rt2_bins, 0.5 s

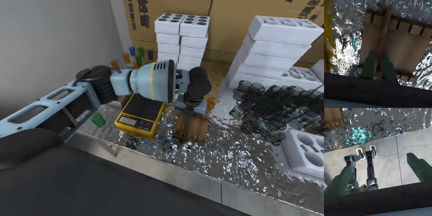R 327 -257 323, 0 0 -100, 0 -100 0, 110. L 499 0 53, 0 1 -100, -6 -100 -1, 14. Base. Head 18 52. Camera 207 23 475, 59 19 -79, 30 -95 0

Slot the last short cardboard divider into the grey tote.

0 128 128 128 128 128 128 0 128 128 128 127 130 128 255 128 128 128 128 128
